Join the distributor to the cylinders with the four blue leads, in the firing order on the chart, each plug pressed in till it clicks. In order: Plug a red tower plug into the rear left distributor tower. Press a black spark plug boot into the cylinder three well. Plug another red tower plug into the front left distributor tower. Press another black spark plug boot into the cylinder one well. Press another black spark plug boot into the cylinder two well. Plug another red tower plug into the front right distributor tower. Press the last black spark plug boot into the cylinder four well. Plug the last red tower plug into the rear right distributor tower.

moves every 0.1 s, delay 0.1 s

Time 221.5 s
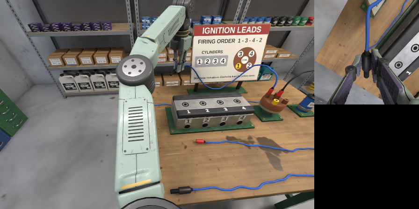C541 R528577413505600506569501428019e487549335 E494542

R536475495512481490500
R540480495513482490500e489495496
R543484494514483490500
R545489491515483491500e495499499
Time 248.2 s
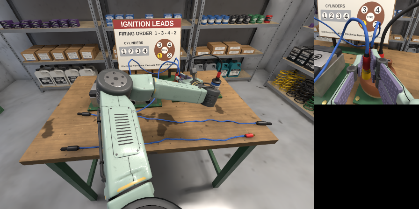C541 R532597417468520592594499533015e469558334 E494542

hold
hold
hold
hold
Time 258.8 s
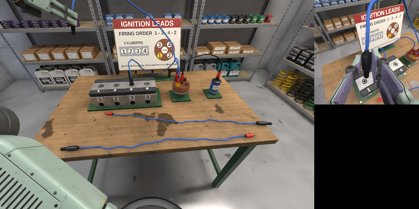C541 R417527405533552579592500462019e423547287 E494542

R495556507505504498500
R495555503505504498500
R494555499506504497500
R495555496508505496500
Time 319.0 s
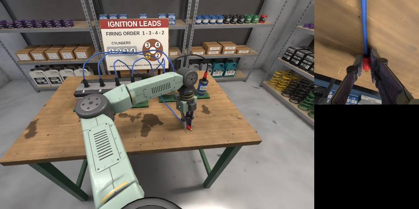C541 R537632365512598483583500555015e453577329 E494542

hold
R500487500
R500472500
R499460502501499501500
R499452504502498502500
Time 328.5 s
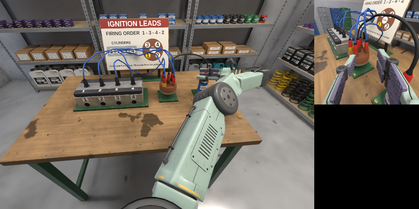C541 R560591414414521547548499588044e542566329 E494542

done
